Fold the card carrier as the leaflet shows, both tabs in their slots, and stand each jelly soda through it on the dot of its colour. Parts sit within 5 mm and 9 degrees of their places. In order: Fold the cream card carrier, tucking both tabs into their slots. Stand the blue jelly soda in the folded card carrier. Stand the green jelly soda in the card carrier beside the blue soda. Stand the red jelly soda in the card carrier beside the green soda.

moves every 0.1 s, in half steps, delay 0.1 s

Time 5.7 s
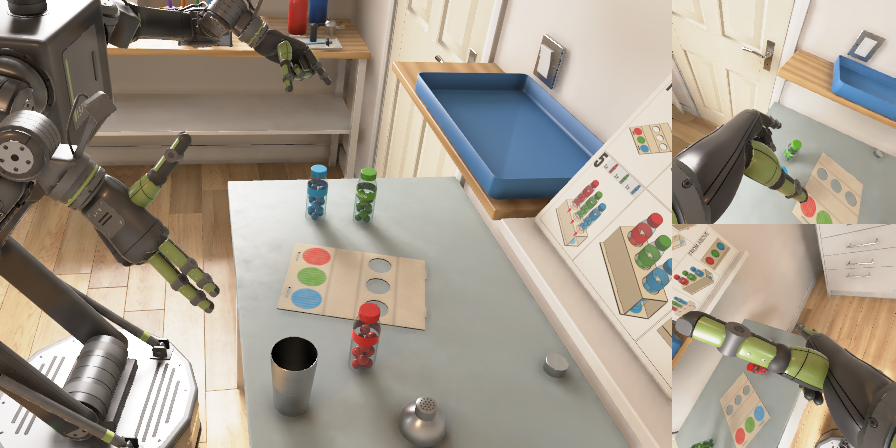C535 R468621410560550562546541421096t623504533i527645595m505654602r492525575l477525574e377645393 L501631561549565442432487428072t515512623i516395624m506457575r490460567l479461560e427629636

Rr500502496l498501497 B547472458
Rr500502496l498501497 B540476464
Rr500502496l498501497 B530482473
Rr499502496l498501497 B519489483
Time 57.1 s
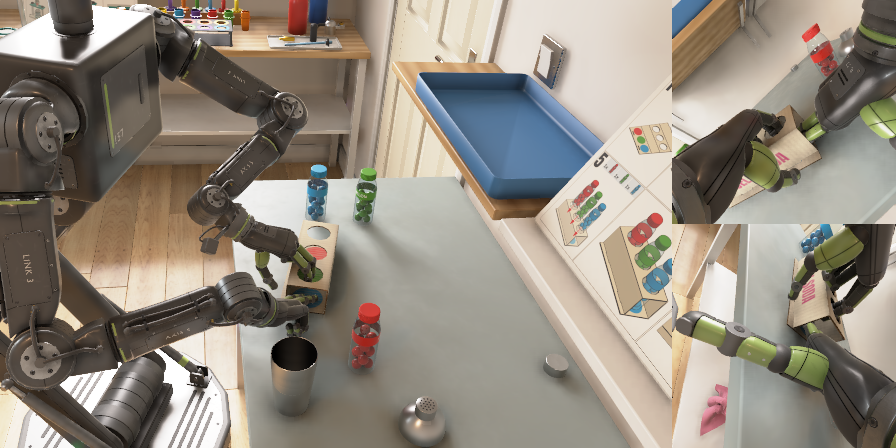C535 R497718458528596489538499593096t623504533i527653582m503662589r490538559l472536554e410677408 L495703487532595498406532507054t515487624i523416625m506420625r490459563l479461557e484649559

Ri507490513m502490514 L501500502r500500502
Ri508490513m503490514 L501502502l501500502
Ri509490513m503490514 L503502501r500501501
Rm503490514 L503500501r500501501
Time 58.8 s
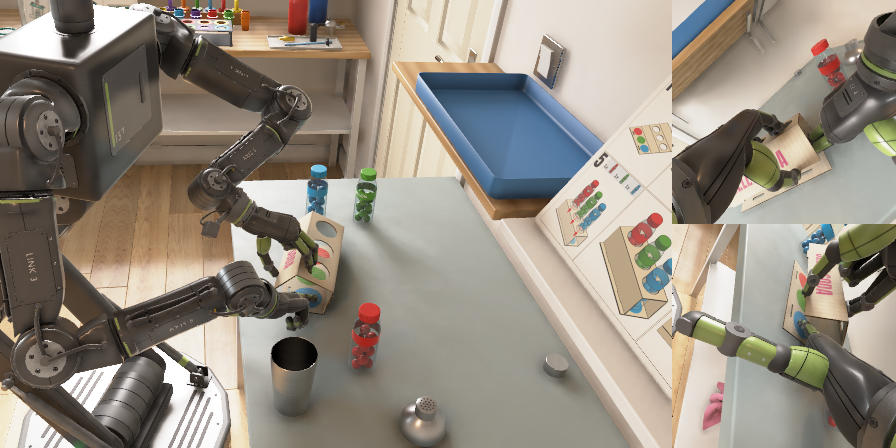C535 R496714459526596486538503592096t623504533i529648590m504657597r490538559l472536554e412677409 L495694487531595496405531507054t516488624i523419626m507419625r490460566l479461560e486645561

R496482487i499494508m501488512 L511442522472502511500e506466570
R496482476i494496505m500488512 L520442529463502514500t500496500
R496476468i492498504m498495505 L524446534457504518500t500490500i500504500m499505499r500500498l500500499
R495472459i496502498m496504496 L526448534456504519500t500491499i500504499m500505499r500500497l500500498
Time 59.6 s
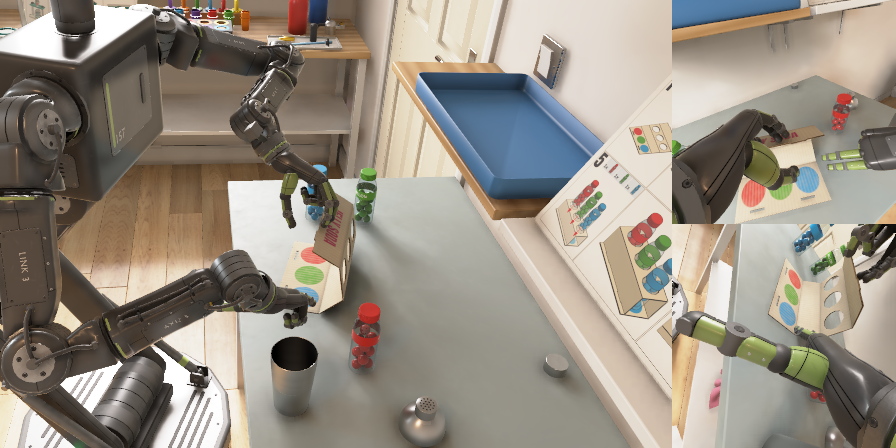C535 R495703448523596484541506591096t623504533i526641600m504651604r490538559l472536554e412672401 L502671496508585447400509501049t515484624i523420625m506420625r490460566l479461559e477632599

Ri501503496
hold
hold
hold
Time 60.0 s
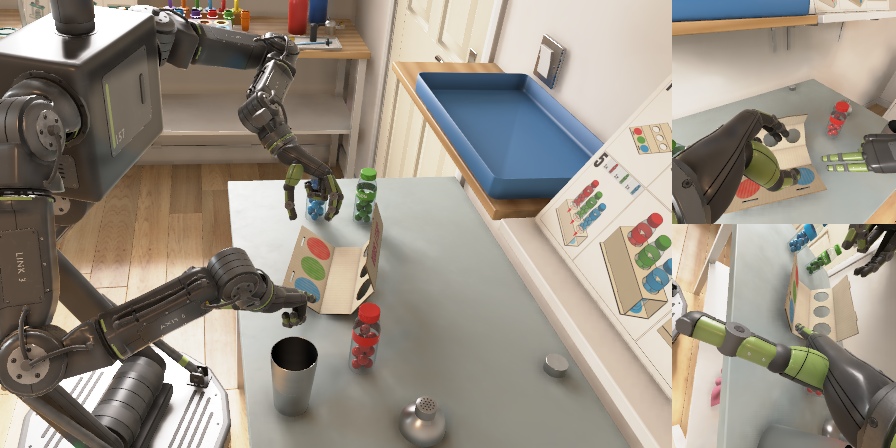C535 R495701447523596484542506591096t623504533i527644596m504653602r490538559l473536554e412671400 L503669497506582442400507501052t515487624i523420625m506419625r490460566l478461560e476631602

L496498501
hold
hold
hold
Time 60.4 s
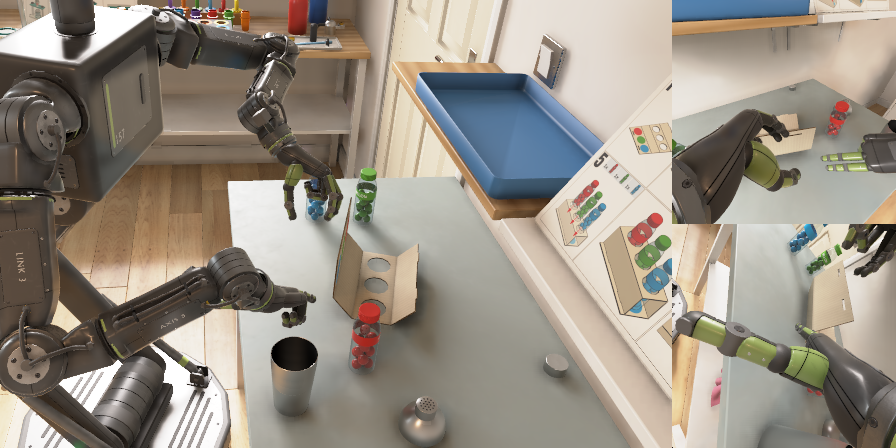C535 R494701447523596484542506591096t623504533i527645596m504653602r490538559l472536554e412672400 L503669497506582442400507501052t515487624i523420625m506419625r490460566l478461560e476631602

R496468493509514501500 L504482511485502507500
R493436485520526504500 L509468522474502510500
R493424485525534505500 L510468524476502510500
R496426489527538506500e493502504 L505478515483502507500
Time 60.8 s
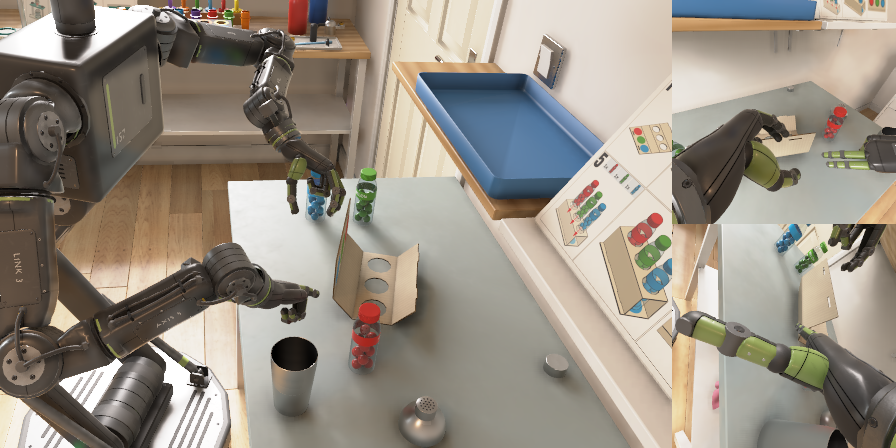C535 R494695445520597489550500587096t623504533i527645596m504653602r490538559l473536554e411671398 L504665499502576435400503501052t515487624i523420625m506419625r490460566l478461560e472629607

R500436487529540505500e493508511 L504488507
R504446486529542505500
R506454487529540505500
R508460487529540505500
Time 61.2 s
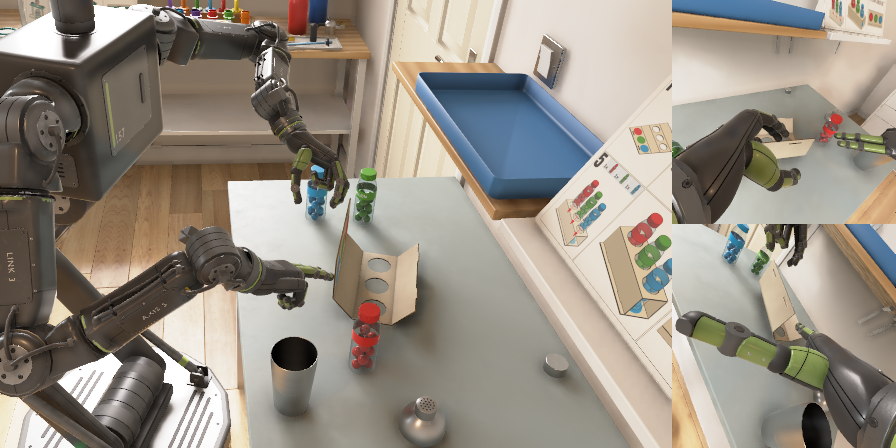C535 R493682444515599502571487570096t623504533i527645596m504653602r490538559l473536554e409672400 L505662501499571430400500501052t515487624i523420625m506419625r490460566l478461560e469627611

R508468487529540505500
R511474488527540506500
R515480487527540506500
R517484486529540505500
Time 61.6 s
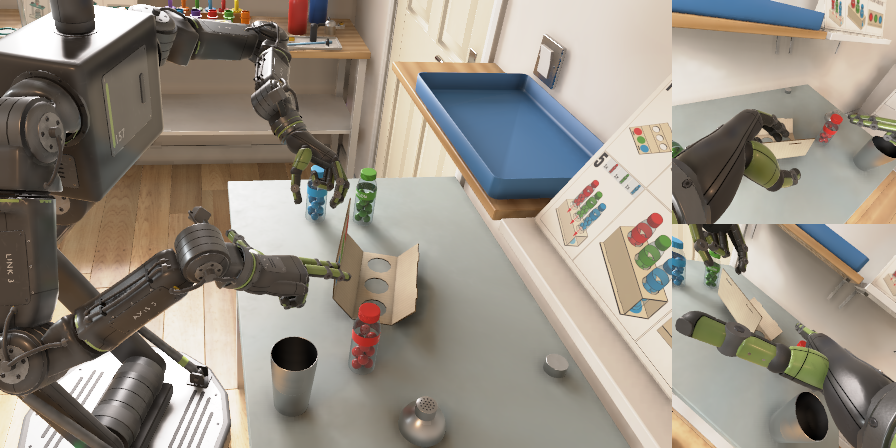C535 R496674441514596522590478537096t623504533i527645596m504653602r490538559l473536554e408674403 L505662501499571430400500501052t515487624i523420625m506419625r490460566l478461560e469627611

R514488485529540505500e498522539
R512490486529540505500
R513490487527540506500
R513490489527540506500
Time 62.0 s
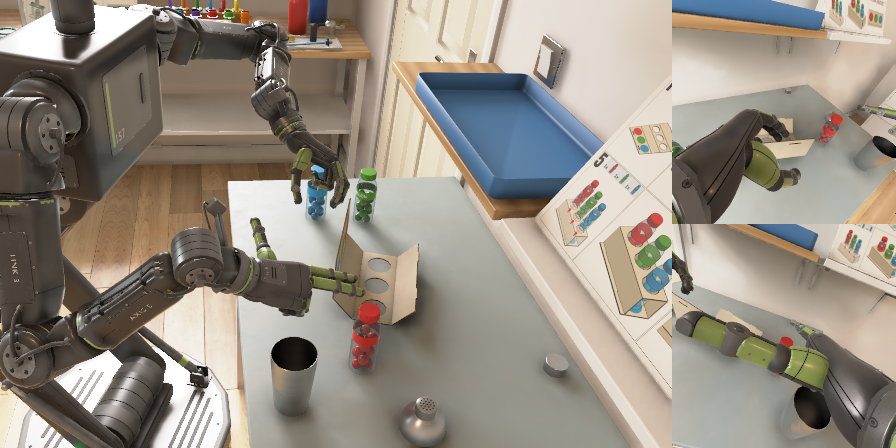C535 R500671438519590538597478503096t623504533i527645595m504653602r490538559l473536554e407679411 L505662501499571430400500501052t515487624i523420625m506419625r490460566l478461560e469627611

R511490490529540505500
R509488489528540503500
R505484490527540506500
R501480491527538506500
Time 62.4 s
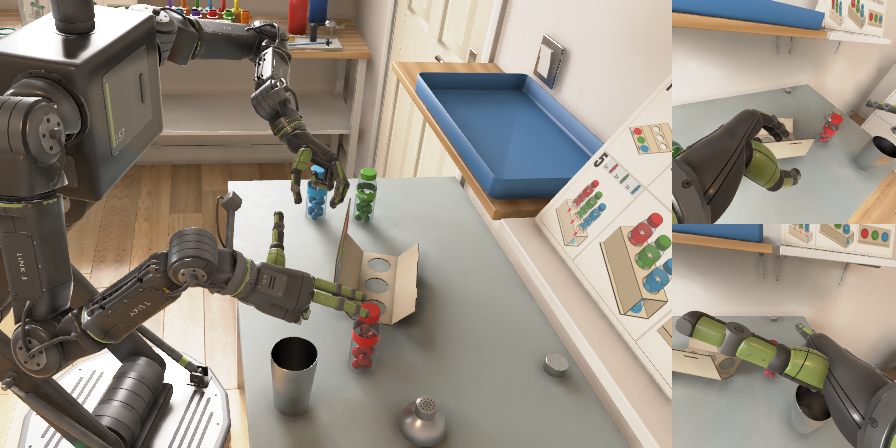C535 R503668436529582550594485469096t623504533i527645595m504653602r490538559l473536554e408683419 L505662501499571430400500501052t515487624i523420625m506419625r490460566l478461560e469627611

R500478494525534505500
R498480494520530504500e511504522
R497484497516522503500e505500503
R497488499509514501500e502498493
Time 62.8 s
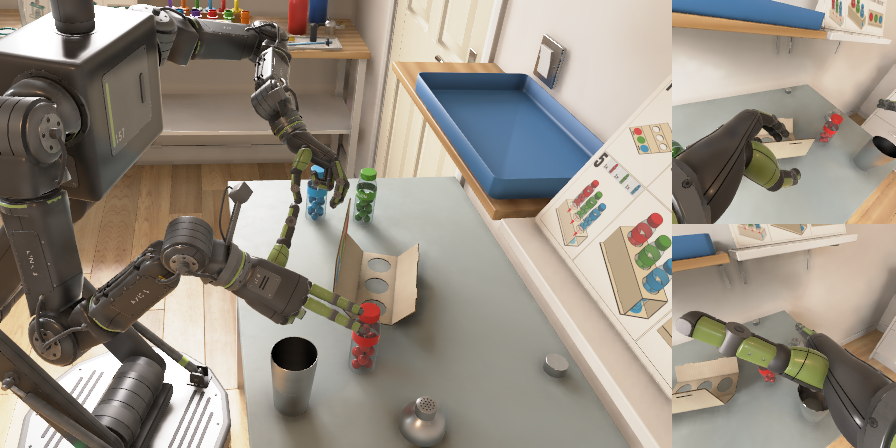C535 R504664435540573555583497444096t623504533i527645595m504653602r490538559l473536554e410685427 L505662501499571430400500501052t515487624i523420625m506419625r490460566l478461560e469627611

R497492499504506501500e501498496
Re501500497
R498498501500500500500
hold
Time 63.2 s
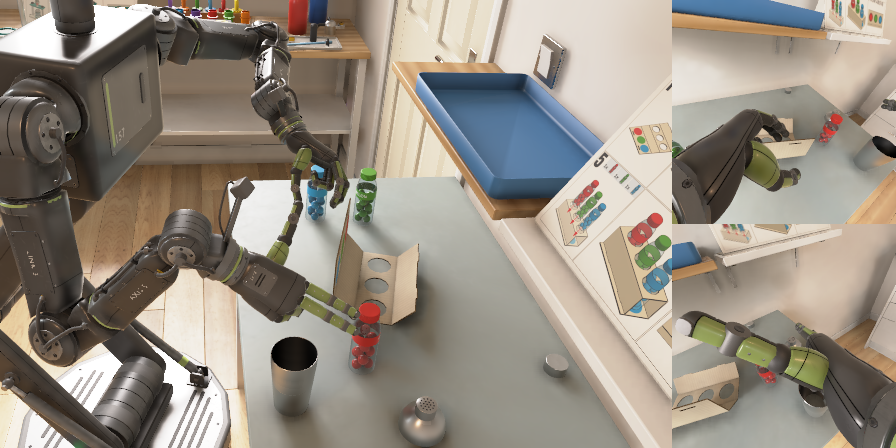C535 R504663435543571556579501439096t623504533i527645595m504653602r490538559l473536554e411684426 L505662501499571430400500501052t515487624i523420625m506419625r490460566l478461560e469627611

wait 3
L497498499
L497496499
hold
hold
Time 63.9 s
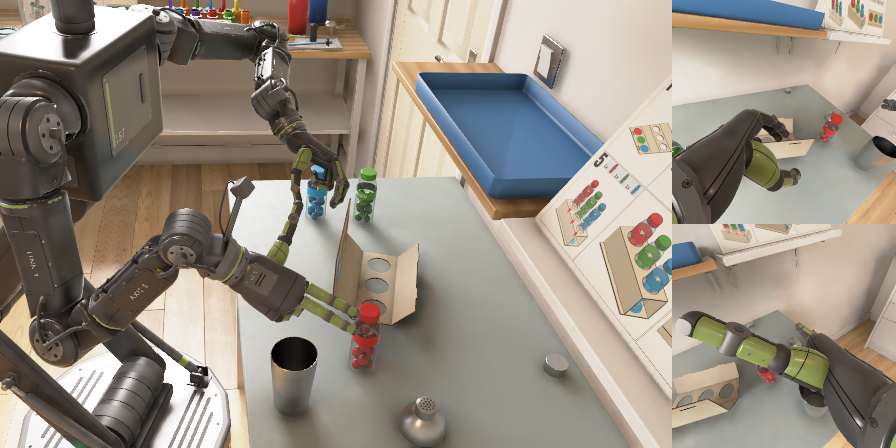C535 R504663435543571556579500439096t623504533i527645595m504653602r490538559l473536554e411684426 L505662501499571430400500501052t515487624i523420625m506419625r490460566l478461560e469627611

hold
B498497501
B493488505
R497498497 B486475509
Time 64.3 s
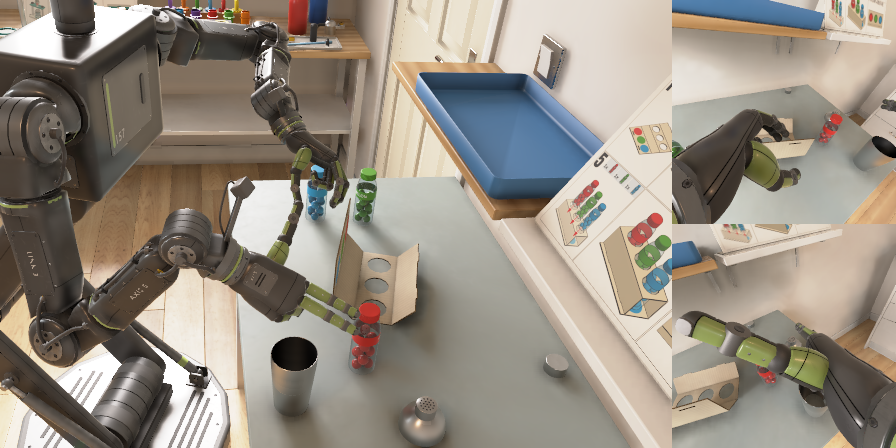C535 R504663435543571556579500439096t623504533i527645595m504653602r490538559l473536554e411684426 L505662501499571429400500501052t515487624i523420625m506419625r490460566l478461560e468627610

B480462514
B475453517
B472449518
B472449518
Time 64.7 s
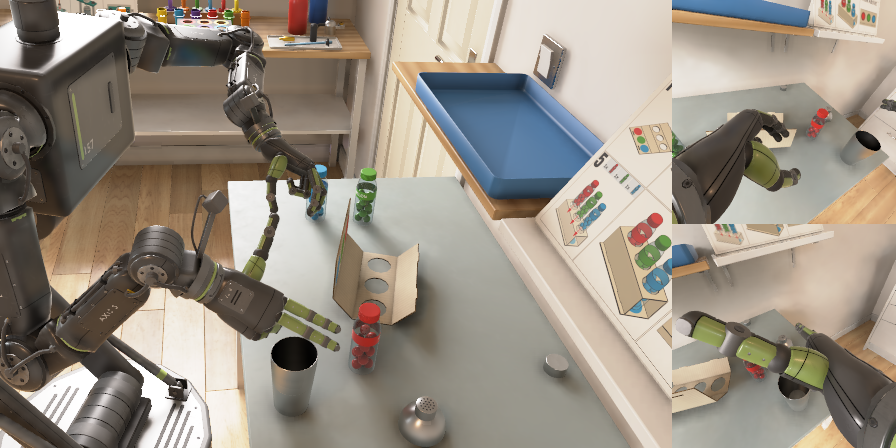C535 R494663423541571558582500442096t623504533i527645595m504653602r490538559l473536554e403684412 L492662489502571430400500497052t515487624i523420625m506419625r490460566l478461560e455627599

B475453518
L504502507498500500500 B479460515
B484471511
B491484506
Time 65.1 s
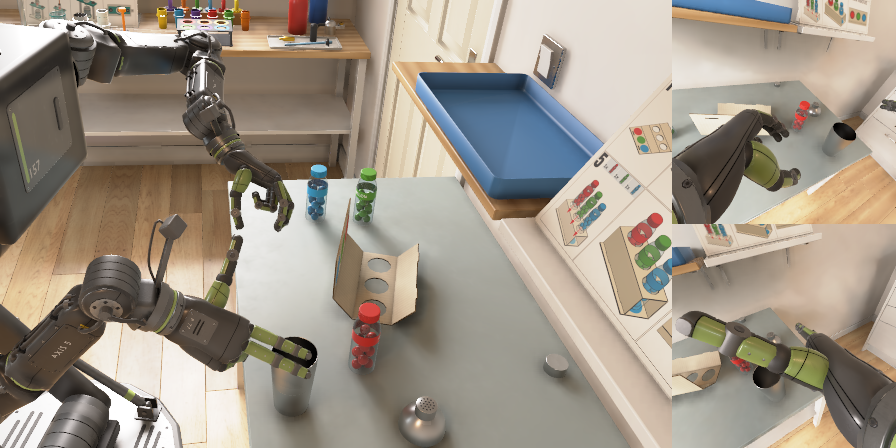C535 R485663410538571560585500447096t623504533i527645595m504653602r490538559l473536554e394684394 L479662476506571430400500492052t515487624i523420625m506419625r490460566l478461560e435627584

L504500507
hold
hold
hold
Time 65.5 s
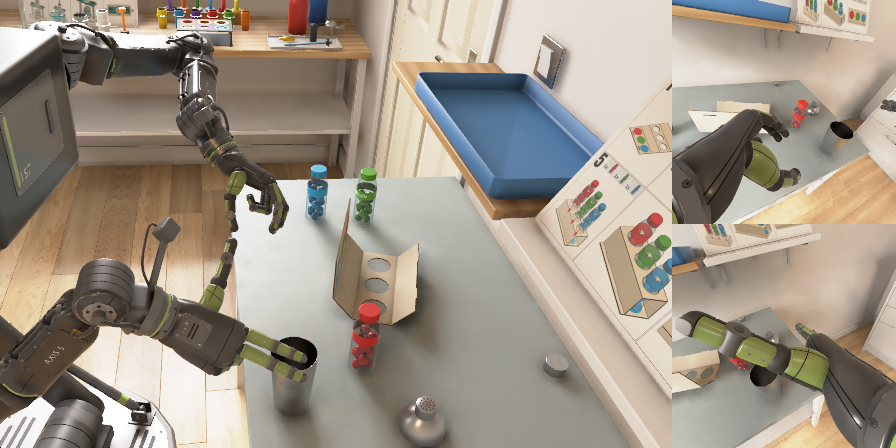C535 R484662410537571560585500447096t623504533i527645595m504653602r490538559l473536554e393684391 L478662476506571429400500491052t515487624i523420625m506419625r490460566l478461560e430627581

hold
hold
hold
hold
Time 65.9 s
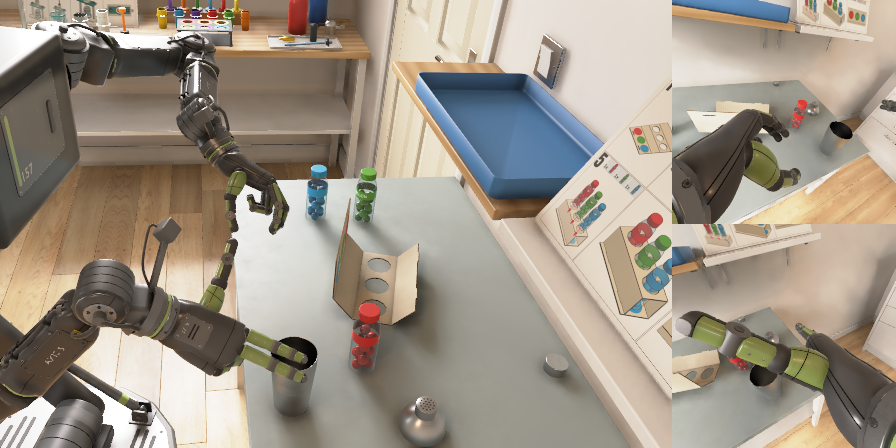C535 R484663409537571560585500447096t623504533i527645595m504653602r490538559l473536554e392684391 L478662475506571429400500491052t515487624i523420625m506419625r490460566l478461560e431627581

hold
R501498506496496499500 L503496505504502499500t500510500i500489500m500490500
R506500511491488498500 L509494512508502500500t500522500i500478500m500478500
R514502519485480497500 L519492523515504503500t500523499i500476499m500476500
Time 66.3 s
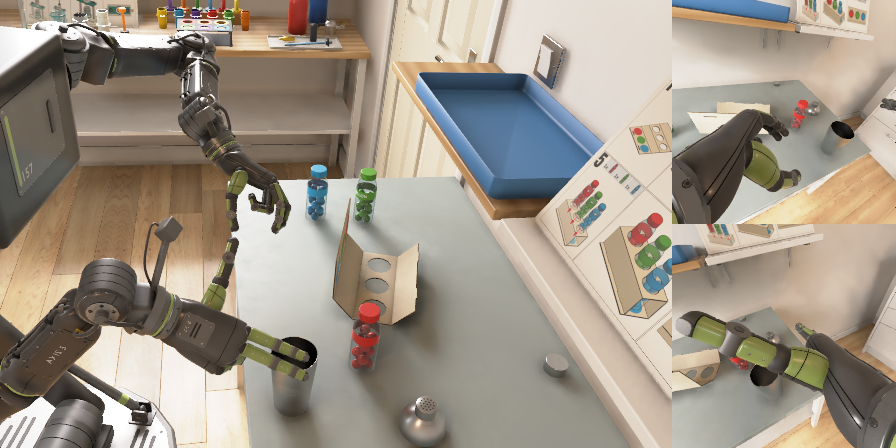C535 R485663410536572559586499449096t623504533i527645595m504653602r490538559l473536554e393684391 L479662476506572431400500492063t515492625i523414626m506414626r490460566l478461560e431627581

R522504526480472494500 L529490531519506504500t500516498
R530504535476466493500 L539488539525508503500
R533506540472460492500 L542488544528510504500
R534506544469458490500 L545486548529510504500
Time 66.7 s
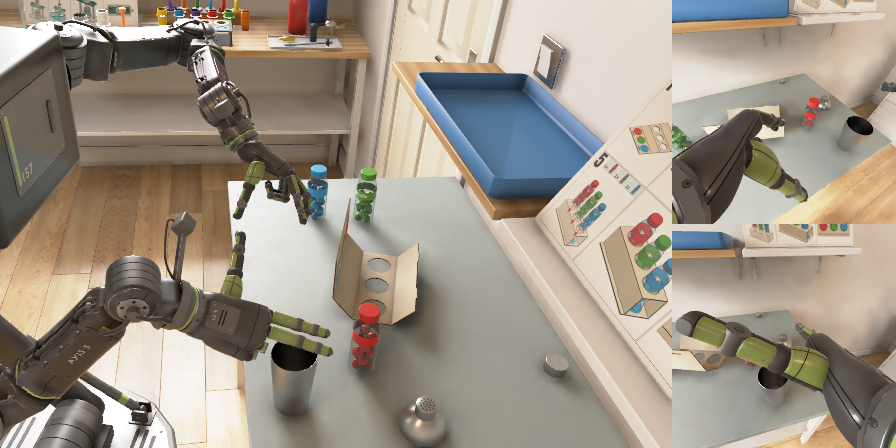C535 R490664416526580554595489471096t623504533i527645595m504653602r490538559l473536554e398682386 L486661484500582443400498497096t515512623i523394624m507394626r490460566l478461560e432620582

R532506544468458493500 L543484548529510504500
R532506544468458493500 L543486546531510504500
R534506544470458492500 L544486546531510504500
R534506544469458490500 L544486546529510504500e519470486
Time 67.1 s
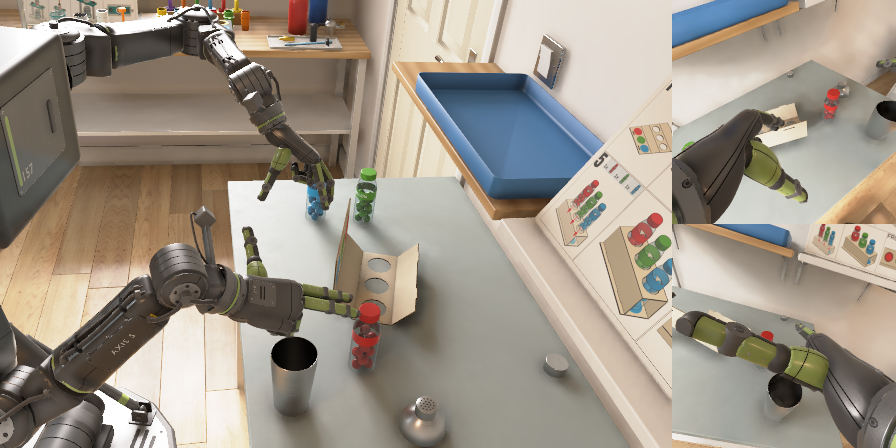C535 R497667426516591540598480507096t623504533i527645595m504653602r490538559l473536554e409676382 L496659495494593463400495504096t515512623i523394624m507394626r490460566l478461560e434613581

R531506542469458490500 L544486546529510504500
R530506545470458492500 L545488548531510504500
R530506545472460492500 L543488546529510504500
R532508544470460492500 L539490541527508502500
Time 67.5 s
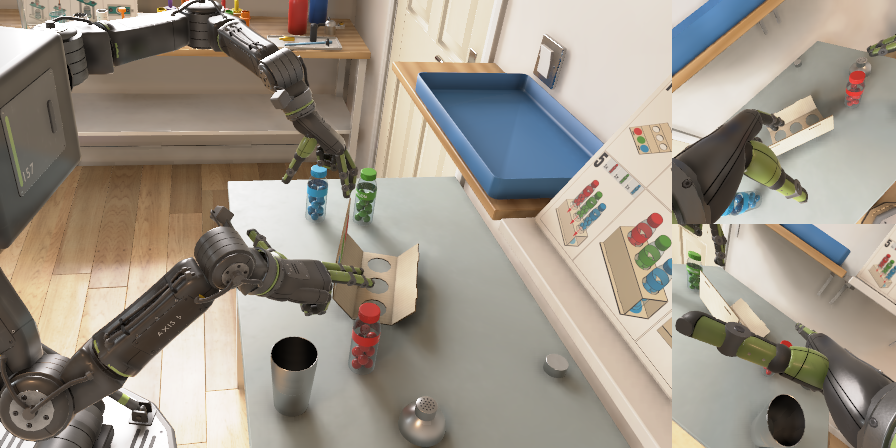C535 R505669435512597521589480542096t623504533i527645595m504653602r490538559l473536554e421669382 L506657507488598485401490510096t515512623i523394624m507394626r490460566l478461560e439608577

R532508544470458492500 L531490532523506501500
R530506545470458492500 L521492524516504501500
R530506545469458490500 L514494516510504500500
R528508545469458490500 L506496507506502501500
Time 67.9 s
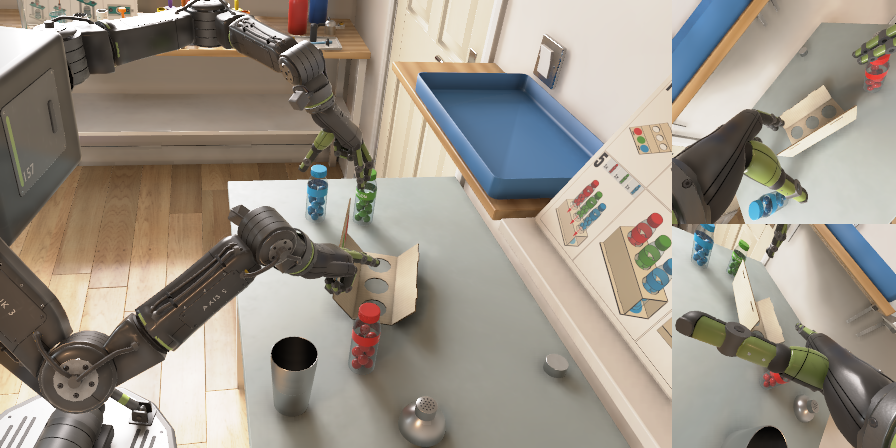C535 R512671444513599502570489571096t623504533i527645595m504653602r490538559l473536554e433661386 L513655514486599500402486512096t515512623i523394624m507394626r490460566l478461560e442605573

R528510543472460492500
R525514540474464493500
R522518536478470494500
R515526532485478495500
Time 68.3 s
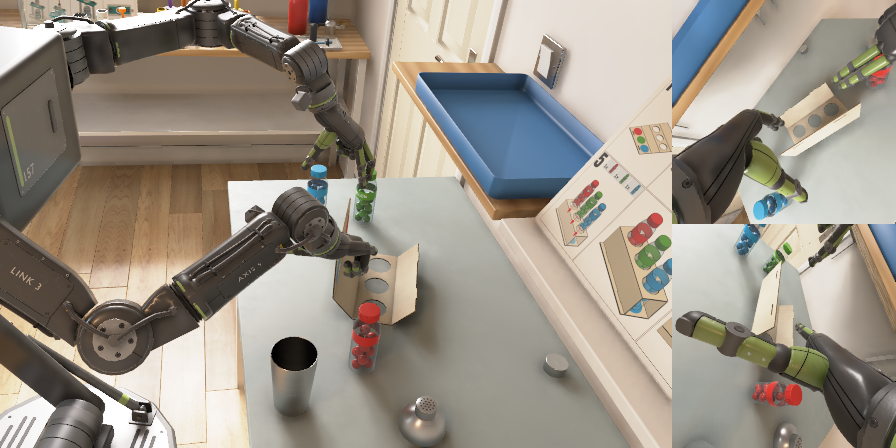C535 R519675453521597486546503589096t623504533i527645595m504653602r490538559l473536554e442652394 L513655515486599502402486513096t515512623i523394624m507394626r490460566l478461560e443604573

R510534527491486496500
R504536520
R501534514500498498500
R498526511
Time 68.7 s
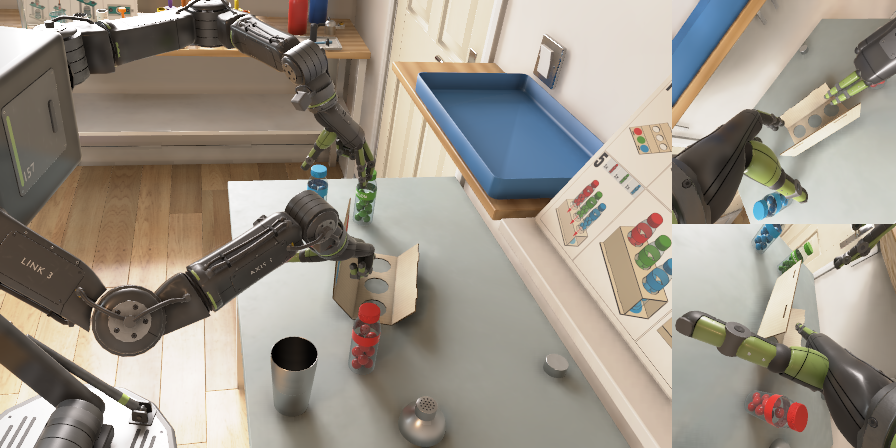C535 R522682459524595481538508592096t623504533i527645595m504653602r490538559l473536554e445651401 L513655515486599502402486513096t515512623i523394624m507394626r490460566l478461560e443604573

R497514507
R498504502
R498500498
hold
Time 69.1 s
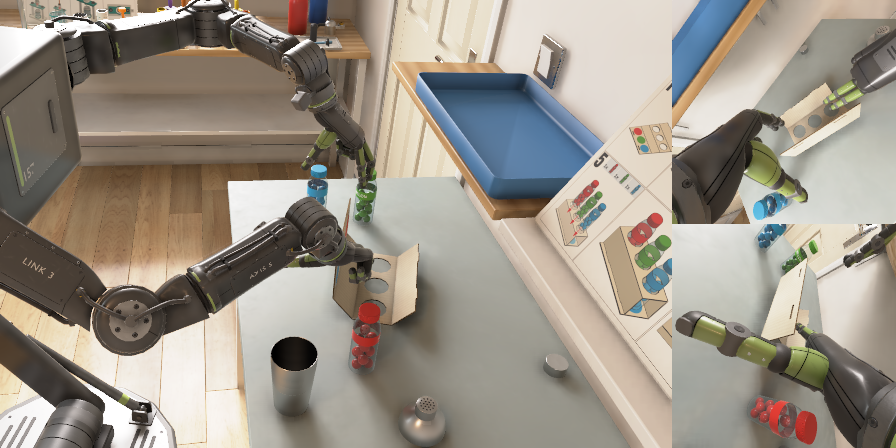C535 R522685460524595482538508592096t623504533i527645595m504653602r490538559l473536554e444652402 L513655515486599502402486513096t515512623i523394624m507394626r490460566l478461560e443604573

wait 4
R497498497
hold
hold
hold
R491496498
R484498499
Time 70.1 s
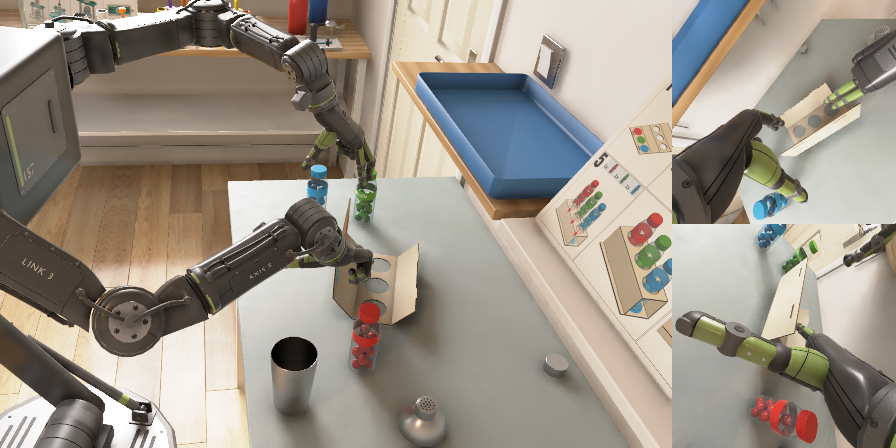C535 R521685460524595482538508592096t623504533i527645595m504653602r490538559l473536554e444652402 L513655515486599502402486513096t515512623i523394624m507394626r490460566l478461560e443605573

R472500502500502500500
R464502504
R458504505
R458508503
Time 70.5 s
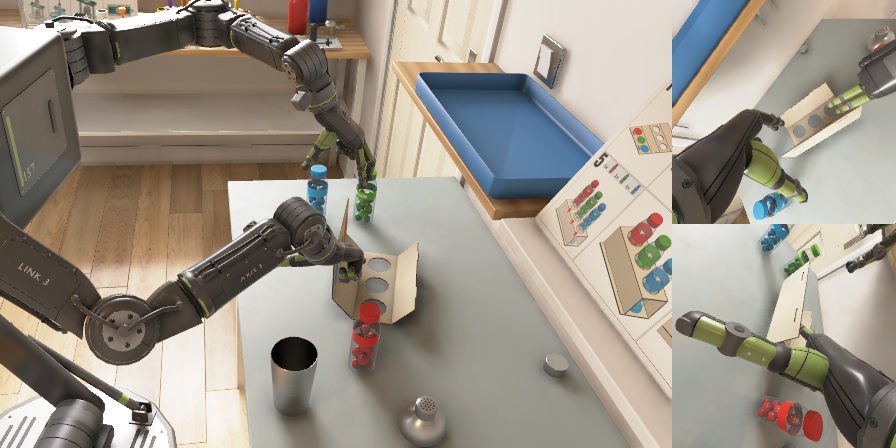C535 R516686461524595481539508592096t623504533i527645595m504653602r490538559l473536554e441655400 L513655515486599502402486513096t515512623i523394624m507394626r490460566l478461560e443605573

R459514500
R461520500
R465526499
R469528498
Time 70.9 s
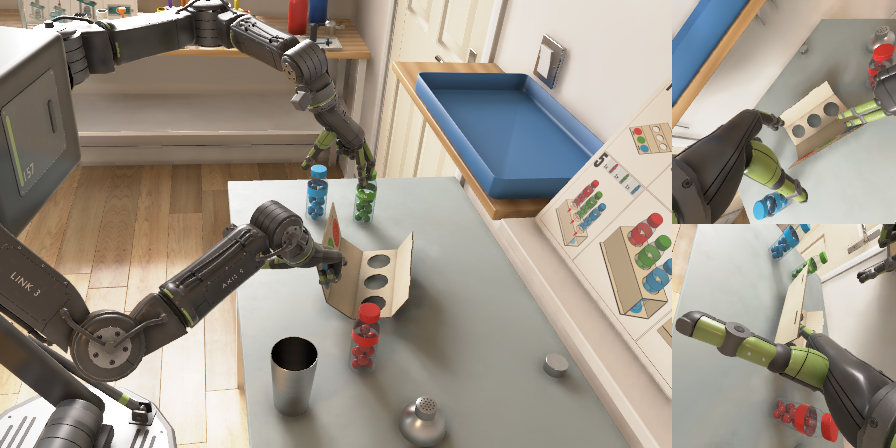C535 R509688461524595482539508592096t623504533i527645595m504653602r490538559l473536554e437660397 L513655515486599502402486513096t515512623i523394624m507394626r490460566l478461560e443605573

R473528498
R477528497
R481522496
R487514497
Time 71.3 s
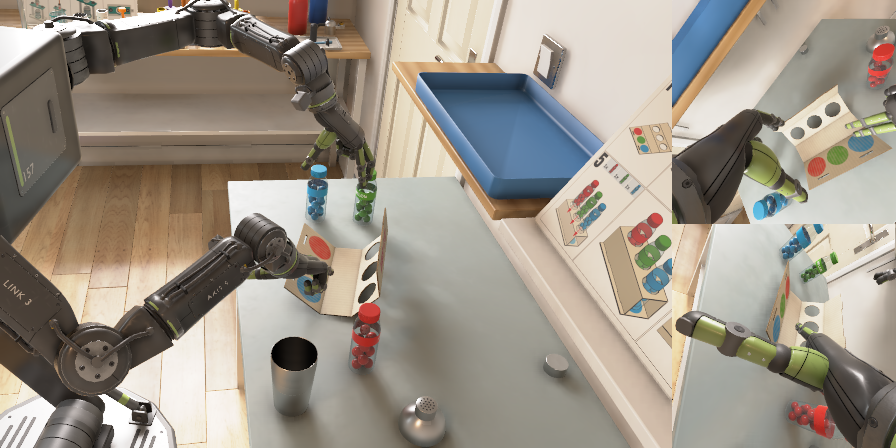C535 R502696461524595482539508592096t623504533i527645595m504653602r490538559l473536554e432665395 L513655515486599502402486513096t515512623i523394624m507394626r490460566l478461560e443605573

R493506497
hold
hold
hold
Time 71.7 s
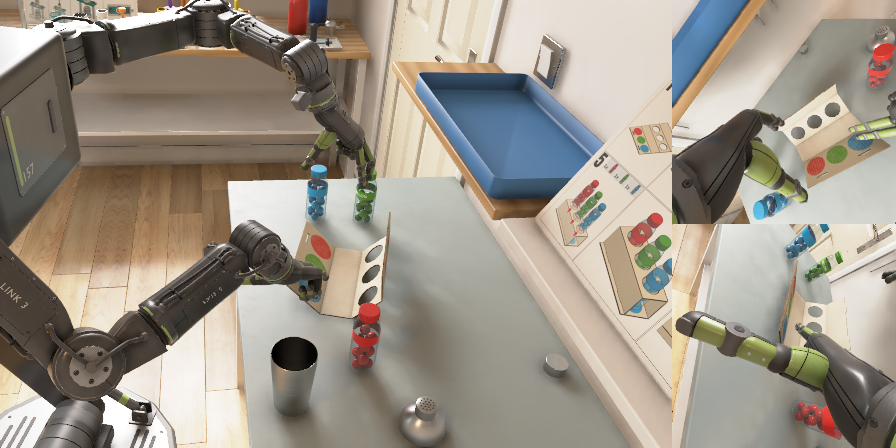C535 R501698461524595481539508592096t623504533i527645595m504653602r490538559l473536554e431666394 L513655515486599502402486513096t515512623i523394624m507394626r490460566l478461560e443605573

L497498497
R496502499 L498498490
R491510498 L498500482
R485518497 L498504470
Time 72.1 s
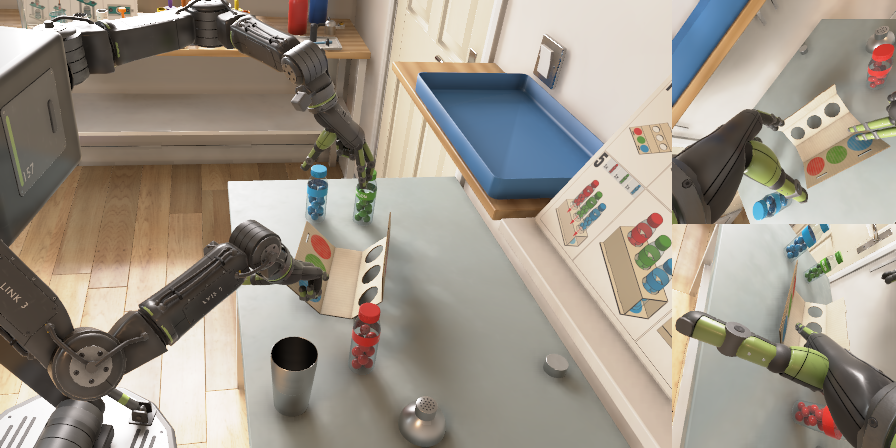C535 R501698461524595481539508592096t623504533i527645595m504653602r490538559l473536554e431666394 L513655514486599502402486513096t515512623i523394624m507394626r490460566l478461560e443605572

R481524498 L498506460
R478530501 L498508453
R478534501 L500508451e524498468
R482536500 L499506449e524494466
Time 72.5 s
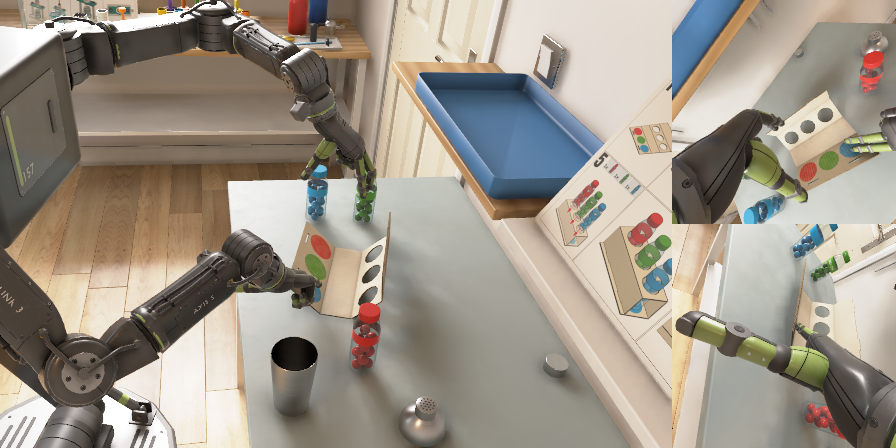C535 R497704461524595482539508592096t623504533i527645595m504653602r490538559l473536554e427669393 L514657506486599502402486513096t515512623i523394624m507394626r490460566l478461560e447605568

R485536497 L499506449
R489536494 L497508449
R494532491 L498506451
R496534489i500501498 L498506453500498498500
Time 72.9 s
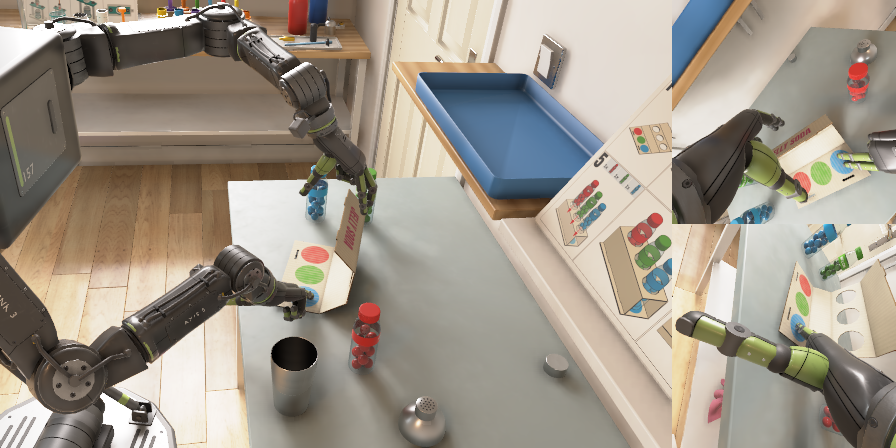C535 R494712461524595482539508592096t623504533i527645595m504654602r490538559l473536554e424671393 L514659496486599502402486513096t515512623i523394624m507394626r490460566l478461560e452605561

R495540487i501503495m501498501 L499508457
R496540489i503503494m503497503 L501506467
R496538489i505503494m505493508 L502504479
Ri508501498m506489513 L502502491
